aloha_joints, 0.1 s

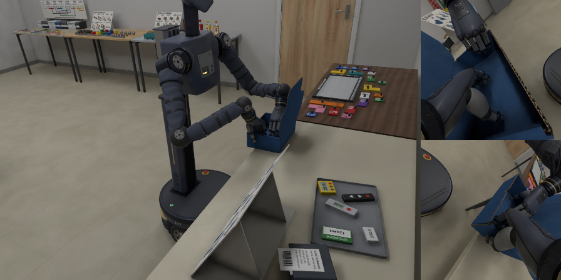R joints 26 31 -42 116 53 -83 -48, 425 -91 783, 26 -16 -95, -9 98 -19, 5, tips 15 39 123, 21 60 125, 4 58 123, -12 58 120, -28 58 109. L joints 23 23 -32 100 60 -80 -47, 458 75 756, 2 -1 -100, -12 99 -1, 86, tips 15 5 124, 21 -96 125, 4 -95 125, -12 -97 122, -28 -96 107. Torso joints 651. Base. Camera 987 -1339 1543, -48 73 -48, 85 52 -6
[0.400, 0.409, -0.554, 1.753, 1.044, -1.400, -0.812, 0.89, 0.015, 0.005, 0.124, 0.021, -0.096, 0.125, 0.004, -0.095, 0.125, -0.012, -0.097, 0.122, -0.028, -0.096, 0.107, 0.453, 0.547, -0.735, 2.022, 0.918, -1.447, -0.835, 0.05, 0.015, 0.039, 0.123, 0.021, 0.060, 0.125, 0.004, 0.058, 0.123, -0.012, 0.058, 0.120, -0.028, 0.058, 0.109, 0.651, 0.000, 0.000, 0.000]

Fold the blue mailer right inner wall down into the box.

[0.390, 0.408, -0.554, 1.720, 1.052, -1.386, -0.840, 0.83, 0.015, 0.000, 0.125, 0.021, -0.092, 0.125, 0.004, -0.093, 0.126, -0.012, -0.089, 0.122, -0.028, -0.090, 0.109, 0.454, 0.545, -0.738, 2.006, 0.922, -1.447, -0.842, 0.00, 0.017, 0.046, 0.121, 0.021, 0.054, 0.123, 0.005, 0.056, 0.122, -0.012, 0.059, 0.120, -0.027, 0.058, 0.109, 0.650, 0.000, 0.000, 0.000]
